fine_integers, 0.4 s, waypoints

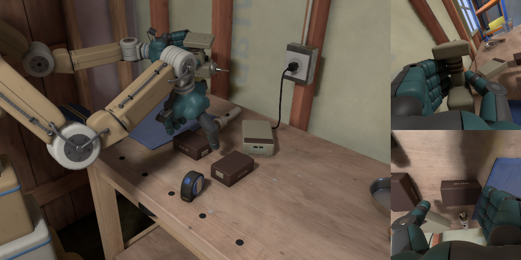R 598 -256 83, 30 15 -94, -18 98 10, 128, tips 0 -79 180, 43 74 183, 14 74 183, -14 74 183, -43 74 183. L 764 -25 233, 61 -79 -1, -70 -53 -48, 33, tips 0 33 180, 43 -25 184, 14 -25 184, -14 -25 184, -43 -25 184. Camera 73 -1015 621, 49 71 -50, 82 -57 -1
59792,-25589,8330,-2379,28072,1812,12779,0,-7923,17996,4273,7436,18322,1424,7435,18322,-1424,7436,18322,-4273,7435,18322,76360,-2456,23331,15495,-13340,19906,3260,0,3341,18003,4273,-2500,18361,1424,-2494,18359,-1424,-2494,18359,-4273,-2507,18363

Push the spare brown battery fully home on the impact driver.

61116,-41104,10351,-2125,27434,1014,12696,0,-7753,17970,4273,7447,18324,1424,7430,18320,-1424,7448,18324,-4273,7430,18320,76364,-2509,23492,15482,-13323,19932,1842,0,794,17116,4273,-1389,18048,1424,-1484,18046,-1424,-1484,18046,-4273,-1396,18050
